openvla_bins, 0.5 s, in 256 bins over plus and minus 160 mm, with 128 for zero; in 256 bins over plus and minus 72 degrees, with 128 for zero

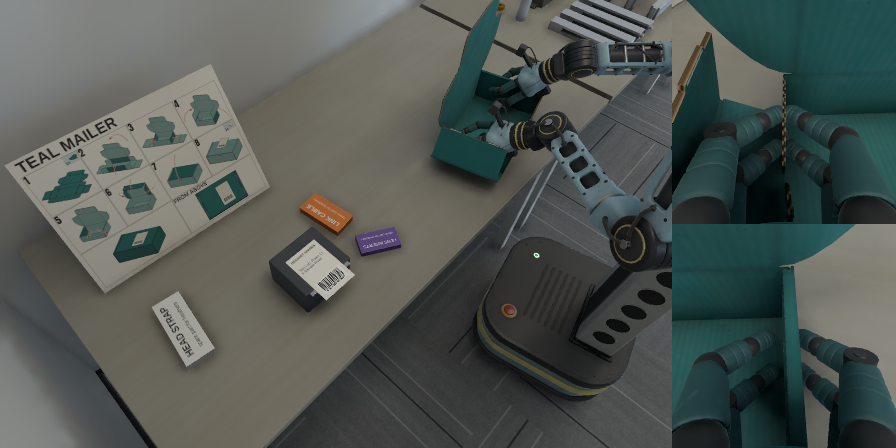R 432 -352 1264, -58 11 81, 53 -70 48, 16, tips 18 -16 130, 19 16 130, -19 17 130, -19 -13 129. L 300 -196 1133, -68 -4 73, 55 -69 48, 0, tips 19 6 130, 19 -6 129, -19 -6 130, -19 6 129. Base. Camera 1619, -1 -58 -81

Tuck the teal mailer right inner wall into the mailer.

127 129 128 128 128 128 71 128 125 128 128 132 128 128 133 128 128 125 128 128 128 128 128 128 128 0 128 128 128 128 128 128 128 128 128 128 127 127 128 128 128
